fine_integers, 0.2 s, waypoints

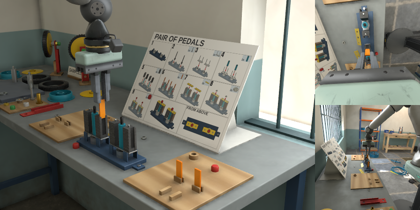R 487 -187 908, 0 0 -100, -100 1 0, 15. Camera -54 -1015 1196, 63 71 -30, 75 -67 -1
48652,-18673,90823,-22121,22242,37,1504

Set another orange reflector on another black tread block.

48652,-18672,90323,-22121,22242,31,4
